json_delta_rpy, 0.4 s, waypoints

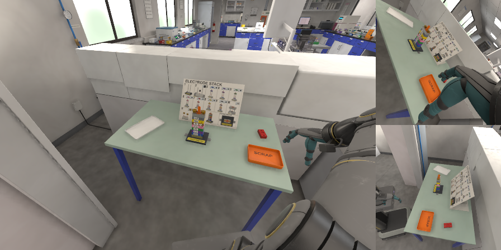R 302 -250 278, 0 0 -100, 100 0 0, 81, tips 13 -10 103, 18 89 104, 3 90 105. Base. Head -7 38. Camera 25 148 639, 78 -10 -61, -12 -99 0

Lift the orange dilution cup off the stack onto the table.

{"arm": {"position": {"x": 0.3, "y": 0.2, "z": 11.0}}}
